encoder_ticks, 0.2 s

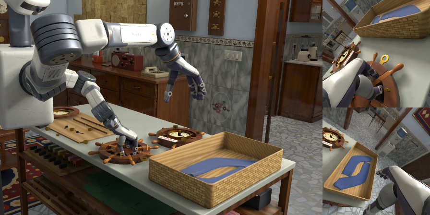R joints 27 119 -17 116 107 -54 18, 435 -449 353, 0 0 -100, 100 0 0, 96, tips 15 -12 123, 21 106 124, 4 106 125, -13 107 122, -28 104 102. L joints 71 12 -104 109 28 -77 91, 443 -85 23, 1 -2 -100, -95 31 -2, 13, tips 16 -27 124, 15 -64 126, 6 -45 64, -10 -42 57, -22 -41 51. Torso joints 711. Base. Camera -231 -1323 599, 54 80 -25, 83 -55 3
2351,3400,1851,3363,3269,1437,2255,96,15,-12,123,21,106,124,4,106,125,-13,107,122,-28,104,102,2860,2184,869,3285,2368,1169,3082,13,16,-27,124,15,-64,126,6,-45,64,-10,-42,57,-22,-41,51,711,0,0,2048

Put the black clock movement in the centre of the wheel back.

2351,3400,1851,3363,3269,1438,2255,96,15,-12,123,21,106,124,4,106,125,-13,107,122,-28,104,102,2860,2184,869,3284,2369,1169,3082,13,16,-27,124,15,-67,125,6,-44,69,-10,-40,61,-22,-40,55,711,0,0,2048
